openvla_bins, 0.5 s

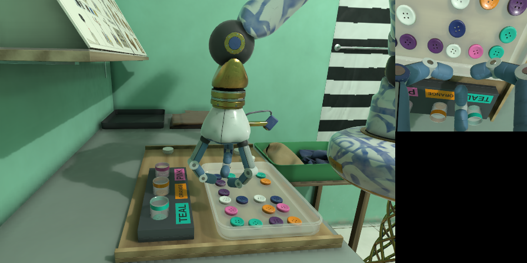R 48 98 471, -3 96 28, -27 27 -93, 25, tips 0 -20 132, 18 11 132, -18 10 132. Base. Camera 1092, 2 -96 -28

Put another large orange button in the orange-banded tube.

191 146 124 129 135 131 42 128 129 128 127 128 128 128 128 128 128 128 128
